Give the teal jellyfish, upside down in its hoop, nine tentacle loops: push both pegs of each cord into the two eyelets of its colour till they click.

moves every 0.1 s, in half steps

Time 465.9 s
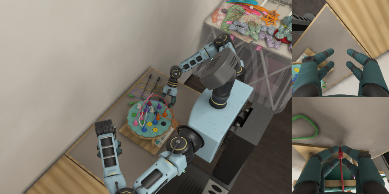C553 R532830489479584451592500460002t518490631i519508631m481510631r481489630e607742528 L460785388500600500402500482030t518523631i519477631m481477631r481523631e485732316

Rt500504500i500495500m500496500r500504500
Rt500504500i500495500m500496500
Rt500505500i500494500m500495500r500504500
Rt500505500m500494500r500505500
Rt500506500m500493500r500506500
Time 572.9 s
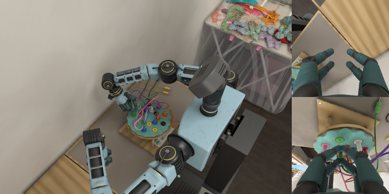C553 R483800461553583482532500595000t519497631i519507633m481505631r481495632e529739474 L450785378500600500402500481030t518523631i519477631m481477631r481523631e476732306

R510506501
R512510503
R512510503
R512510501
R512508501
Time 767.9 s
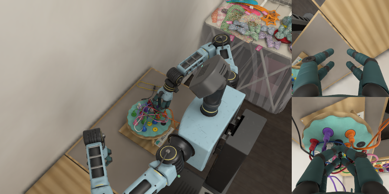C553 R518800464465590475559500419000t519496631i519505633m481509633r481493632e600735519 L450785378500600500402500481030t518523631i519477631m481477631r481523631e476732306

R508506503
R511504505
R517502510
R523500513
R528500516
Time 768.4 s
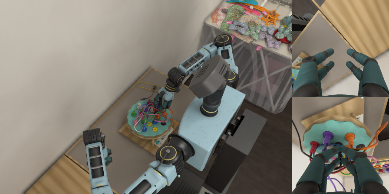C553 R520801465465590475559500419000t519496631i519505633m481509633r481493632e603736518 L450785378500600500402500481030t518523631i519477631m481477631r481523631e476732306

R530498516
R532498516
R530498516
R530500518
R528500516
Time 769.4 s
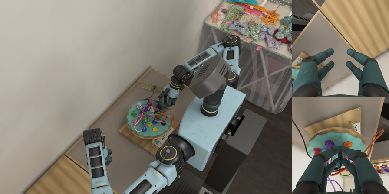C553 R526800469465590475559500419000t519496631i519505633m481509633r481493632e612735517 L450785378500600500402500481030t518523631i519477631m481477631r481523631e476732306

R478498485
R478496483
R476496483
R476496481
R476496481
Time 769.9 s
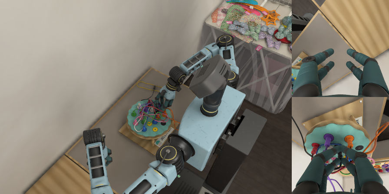C553 R521800466465590475559500419000t519496631i519505633m481509633r481493632e604736518 L450785378500600500402500481030t518523631i519477631m481477631r481523631e476732306

R482496486
hold
hold
hold
hold
hold
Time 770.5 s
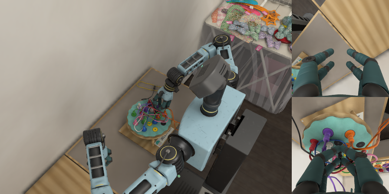C553 R518800464465590475559500419000t519496631i519505633m481509633r481493632e601736519 L450785378500600500402500481030t518523631i519477631m481477631r481523631e476732306

hold
hold
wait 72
R506498503
R509500505
hold
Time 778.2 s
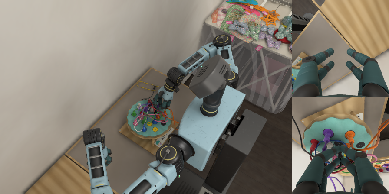C553 R519800464465590475559500419000t519496631i519505633m481509633r481493632e601736519 L450785378500600500402500481030t518523631i519477631m481477631r481523631e476732306

R506504503
R504508499
R502510498
R502510498
R502510500
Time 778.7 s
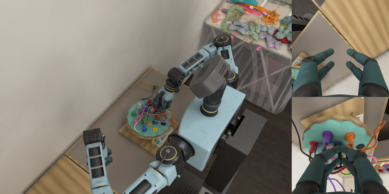C553 R519801464465590475559500419000t519496631i519505633m481509633r481493632e602737519 L450785378500600500402500481030t518523631i519477631m481477631r481523631e476732306

hold
hold
hold
hold
hold
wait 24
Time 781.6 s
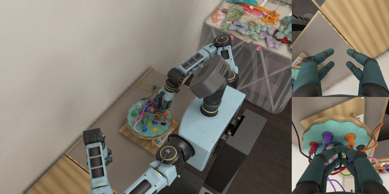C553 R519801465465590475559500419000t519496631i519505633m481509633r481493632e602737519 L450785378500600500402500481030t518523631i519477631m481477631r481523631e476732306

hold
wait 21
R501500504509500489500t500521488i500468478m500467479r500532479e471488505
R503498510517500478500t500517491i500472483m500472484r500527484
R503498512524500469500t500515493i500476486m500475487r500524487
R500496514526500465500t500513494i500479489m500478489r500521490
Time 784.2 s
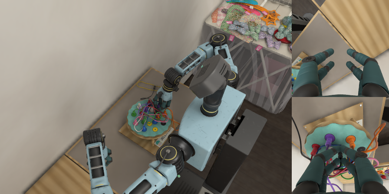C553 R520801466473594480559500419000t519495632i519505633m481509633r481493632e596735519 L450785378500600500402500481030t518523631i519477631m481477631r481523631e476732306

R501496508529500463500t500512495i500480490m500480491r500519491
R500496504527500463500t500511495i500482491m500481491r500518492
R500498500522500472500t500510495i500483491m500482492r500517492
Ri500484492m500483492r500516493
Rt500509496m500484493r500515494
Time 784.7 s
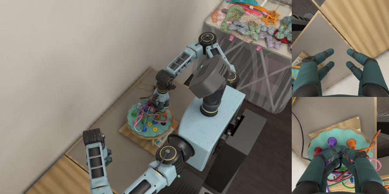C553 R520801467494600495559500419000t519495632i519506633m481509633r481492633e581732518 L450785378500600500402500481030t518523631i519477631m481477631r481523631e476732306

Ri500484493
Ri500485493r500514494
Rm500485493
hold
R502502500
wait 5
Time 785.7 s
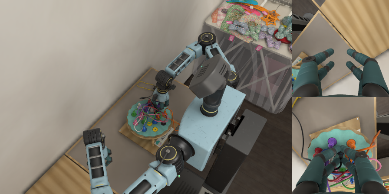C553 R520801467494600496559500419000t519495632i519506633m481510633r481493633e580732518 L450785378500600500402500481030t518523631i519477631m481477631r481523631e476732306

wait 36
R504510500
R506518503t500516492i500474485m500473486r500525486
R506530503t500526483i500460469m500459471r500539471
R507538505t500525484i500461471m500461472r500538473
R507538505t500521487i500466477m500466478r500533478
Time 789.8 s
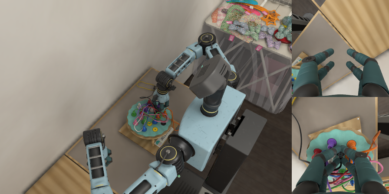C553 R520802467494600496559500419000t519496631i519505633m481509633r481493633e581733518 L450785378500600500402500481030t518523631i519477631m481477631r481523631e476732306

R507530505t500517491i500471482m500471484r500527484
R505516505t500513494i500477487m500477489r500521489
R504502502t500509496i500483492m500484493r500515493
R504498502t500508497i500486493m500486494r500513495
hold
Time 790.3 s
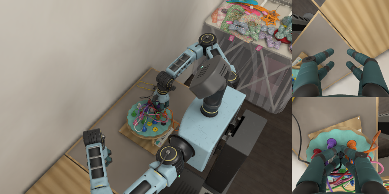C553 R520803467493600495559500419000t519495632i519506633m481509633r481492632e581734518 L450785378500600500402500481030t518523631i519477631m481477631r481523631e475732306

hold
Ri500485493m500485494
hold
Rr500514494
Rt500509495i500483492m500483493r500515493
Rt500510495i500482491m500482492r500517493
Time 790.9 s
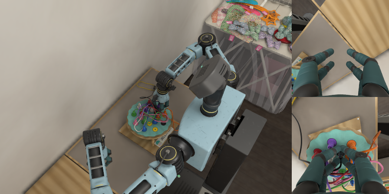C553 R520802467494600496559500419000t519495632i519506633m481510633r481492632e581733518 L450785378500600500402500481030t518523631i519477631m481477631r481523631e476732306

Rt500508496i500485493m500485494r500514494
hold
Rt500509496i500484492m500484493r500515494
Rt500510496i500483492m500483493r500516493
Rt500511495i500481491m500481492r500517492
Ri500480490m500480491r500518492
Rt500508496i500485493m500485494r500513494
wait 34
R504502502t500507497i500487494m500487495r500512495
R504498502t500501498i500495496m500494496r500505497
R504496502t500493499i500505497m500502498r500496498
R506494503t500490499i500509497m500505498r500493498
R511488505i500508499m500506499r500492499
R519478512
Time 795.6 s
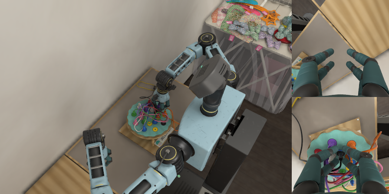C553 R520802468494600496559500419009t519487631i519512631m481513631r481487631e581733518 L450785378500600500402500481030t518523631i519477631m481477631r481523631e476732306

R532462520m500502500
R541444527r500499500
R548428534e576468505
R554418537
R554418537
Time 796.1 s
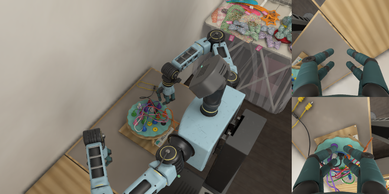C553 R527791473494600496559501419013t519485631i519515631m481515631r481484631e593729519 L450785378500600500402500481030t518523631i519477631m481477631r481523631e476732306

R550424532
R537446523
R523468513
hold
hold
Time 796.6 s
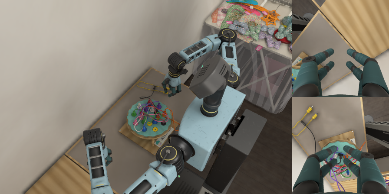C553 R534781477494600496559500419013t519485631i519515631m481515631r481484631e603726518 L450785378500600500402500481030t518523631i519477631m481477631r481523631e476732306

hold
hold
R507512523502494496500
R512528548507486493500
R516546581512476487500
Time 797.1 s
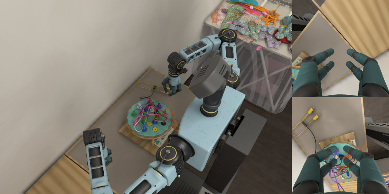C553 R534782480496600497561500421013t519485631i519515631m481515631r481484631e604727518 L450785378500600500402500481030t518523631i519477631m481477631r481523631e476732306

R518560601516468482500
R512570614521460480500
R501576619523458479500e485514504
R485578619525456479500e463508506
R470580615527456481500
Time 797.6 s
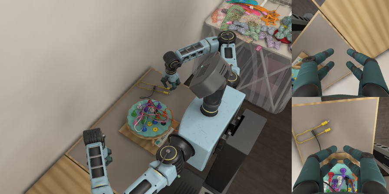C553 R536794499506600507576500436013t519485631i519515631m481515631r481484631e604730518 L450785378500600500402500481030t518523631i519477631m481477631r481523631e476732306

R452582609528454483500
R439582603530454486500
R428584596532454488500
R423586587531454490500
R424590575531456492500
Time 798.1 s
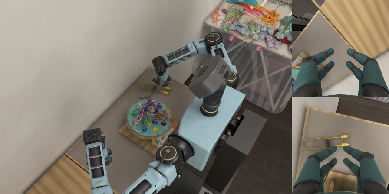C553 R524812522513595530593499463013t519485631i519515631m481515631r481484631e588734519 L450785378500600500402500481030t518523631i519477631m481477631r481523631e476732306

R434592562529460494500
R452584544523468497500
R471572527516478500500
R486548512
hold
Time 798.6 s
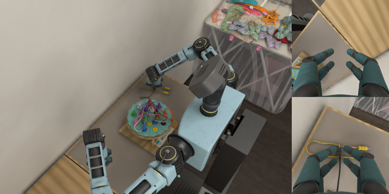C553 R515826531509589544598499481013t519485631i519515631m481515631r481484631e577740517 L450785378500600500402500481030t518523631i519477631m481477631r481523631e476732306

R498510500
R500504500
hold
hold
R490508499498500502500
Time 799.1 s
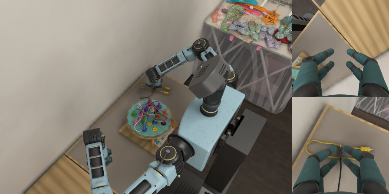C553 R515828531508589545599500483013t519485631i519515631m481515631r481484631e576741517 L450785378500600500402500481030t518523631i519477631m481477631r481523631e476732306

R480518498494498501500
R482526498
R490530497
R506526497
R519522496
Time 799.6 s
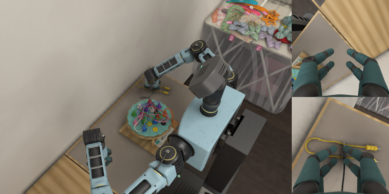C553 R512833531507590543599500484013t519485631i519515631m481515631r481484631e573744515 L450785378500600500402500481030t518523631i519477631m481477631r481523631e476732306

R521516496
R516510498t500504500i500495500m500495500r500504500e502498500
R508506499
Rt500504500i500494500m500495500
Rt500504500i500494500m500495500r500504500
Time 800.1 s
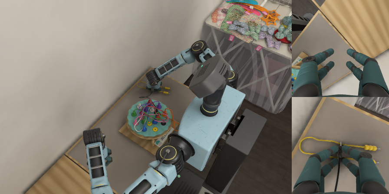C553 R514835530507590543599500484006t519488631i519510631m481511631r481488631e574744516 L450785378500600500402500481030t518523631i519477631m481477631r481523631e476732306

Rt500504500i500494500m500495500r500504500
Rt500504500m500495500r500504500
R502496498t500504500i500494500m500495500r500504500
R501478492498496502500t500505500i500494499m500495500r500504500
R502456482496490501500t500505500i500494499m500494500r500505500
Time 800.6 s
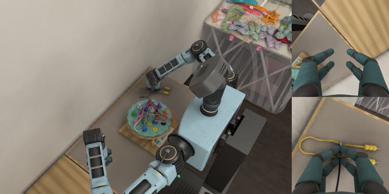C553 R514835530507590543599500484000t519492632i519505632m481506632r481491631e574743516 L450785378500600500402500481030t518523631i519477631m481477631r481523631e476732306

R501430472492478501500t500506500r500506500
R500416466488464501500t500507499m500494499r500507499
R500408464486456500500r500508499
R498412466484454500500t500506497i500491496m500491496r500508497
R499436474488464499500t500509495i500485493m500485493r500513494
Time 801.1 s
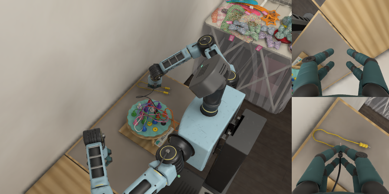C553 R514821525499593537600500503000t519495633i519507634m481506634r481492633e583736518 L450785378500600500402500481030t518523631i519477631m481477631r481523631e476732306

Rt500513494i500480490m500480490r500518491
Rt500513494r500518491
hold
Rt500512494
R502498498
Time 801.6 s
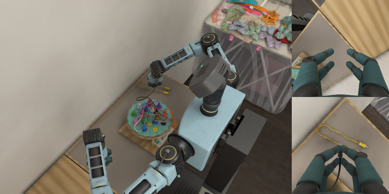C553 R513815522495594533599500515000t519496632i519506633m481505633r481493633e586734519 L450785378500600500402500481030t518523631i519477631m481477631r481523631e476732306

hold
Ri500480490
hold
hold
hold
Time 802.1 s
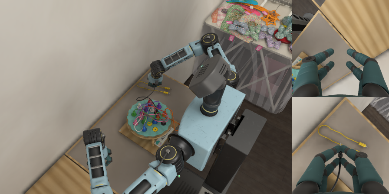C553 R513815522495594533599500515000t519496632i519506633m481505633r481493633e585734519 L450785378500600500402500481030t518523631i519477631m481477631r481523631e476732306

hold
hold
hold
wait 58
R503476492t500514493i500477488m500478488r500521489
R506452485500496500500t500520488i500468480m500469480r500529481
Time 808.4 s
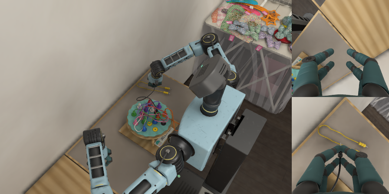C553 R513815522495594533599500515000t519496632i519506633m481505633r481493633e586734519 L450785378500600500402500481030t518523631i519477631m481477631r481523631e476732306

R505426476496486500500t500523486i500464475m500465475r500534477
R505412472494472499500r500534477
R503414472490460497500t500523486e534468502
R503422474490452497500e530468500 Le498502502
R501430476489450495500
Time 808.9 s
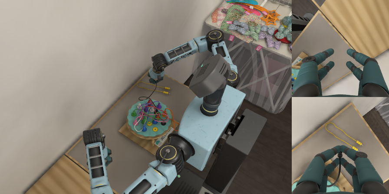C553 R514800517490595528595500532000t519497632i519506633m481504633r481493632e591728519 L450785378500600500402500481030t518523631i519477631m481477631r481523631e476731306

R499436476489448495500
R499436474489450495500
R500436470489448495500
R500438468491448493500
R500440466491448493500
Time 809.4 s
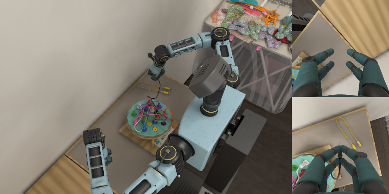C553 R513788512486598517578500563000t519497632i519506633m481504633r481493632e595725519 L450785378500600500402500481030t518523631i519477631m481477631r481523631e476732306

R499442462491448491500
R499442460491448491500
R499444458493448491500
R499444456493448489500
R500446454493450489500
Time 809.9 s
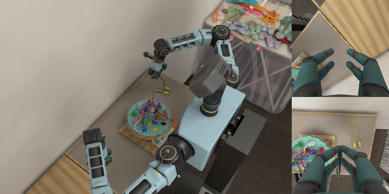C553 R513777504488599508552500586000t519497632i519506633m481504633r481493632e594721519 L450785378500600500402500481030t518523631i519477631m481477631r481523631e476732306

R500448450493450489500
R500450448495448489500e470474494
R501450446496448487500
R501452446497448488500
R501452444497448488500
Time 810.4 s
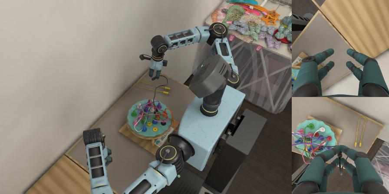C553 R513767494494600501520500598000t519497632i519506633m481504633r481493632e588717518 L450785378500600500402500481030t518523631i519477631m481477631r481523631e476732306

R501452442499448488500
R503454442499448488500
R503456440499448488500
R506460436499450488500
R506464432501450488500
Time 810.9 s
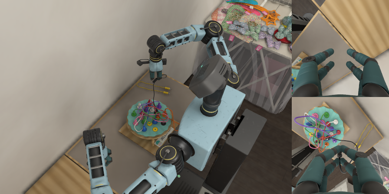C553 R513758482502600501485500599000t519497632i519506633m481504633r481493632e580712515 L450785378500600500402500481030t518523631i519477631m481477631r481523631e476732306

R507470430503448488500e450472478
R509474429503448488500
R509480427503448488500
R509486425505450489500
R511490425505450489500
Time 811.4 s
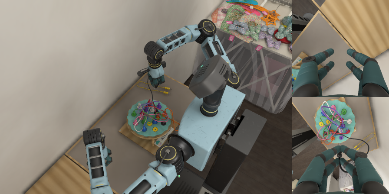C553 R514754470508600505455500590000t519497632i519506633m481504633r481493632e570707511 L450785378500600500402500481030t518523631i519477631m481477631r481523631e476732306

R511496425505448491500
R513502425505448491500
R513510425507448491500
R515516427509448491500
R517524430509448493500e447490459
